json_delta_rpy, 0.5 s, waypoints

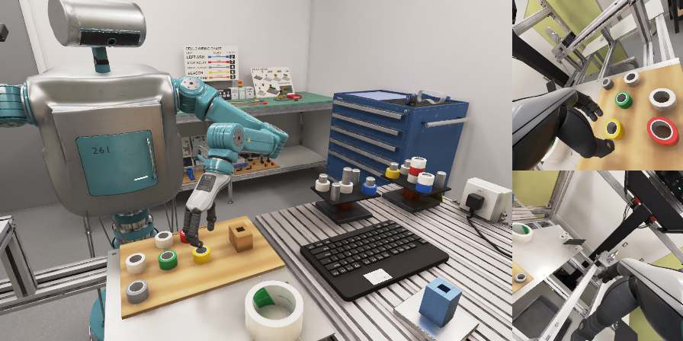R 518 -203 339, 0 0 -100, 100 0 0, 96, tips 15 -12 123, 21 106 124, 4 106 125. L 517 148 75, 0 0 -100, -70 71 1, 47, tips 15 -16 124, 24 -77 125, 7 -78 125. Camera 1064 21 453, -84 39 -38, 43 90 0

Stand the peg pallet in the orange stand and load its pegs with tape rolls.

{"right": {"position": {"x": -0.3, "y": 0.4, "z": 0.2}}, "left": {"position": {"x": 1.5, "y": -9.3, "z": -7.4}, "rotation": {"roll": -0.2, "pitch": -0.3, "yaw": 0.0}, "thumb": {"thumb_x": 0.1, "thumb_y": 0.2, "thumb_z": 0.0}, "index": {"index_x": 0.0, "index_y": 0.2, "index_z": 0.0}, "middle": {"middle_x": 0.0, "middle_y": -0.1, "middle_z": 0.0}}}
